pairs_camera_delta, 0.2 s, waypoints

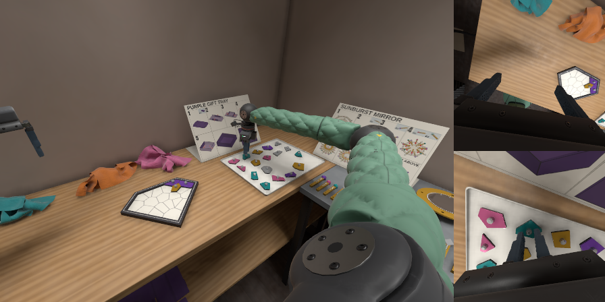R 103 -1 1035, 0 87 49, 38 -45 81, 20. L -534 23 476, 0 87 49, 67 -36 64, 110. Base. Camera 551, 0 -87 -49

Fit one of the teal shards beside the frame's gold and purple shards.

R: position x=+0 y=+16 z=+9 rotation rx=-0.1 ry=-0.4 rz=-0.3 | L: position x=+0 y=+0 z=+0 rotation rx=+0.1 ry=+0.0 rz=+0.0 | base forward=+0 left=+0 turn_left=+0.0
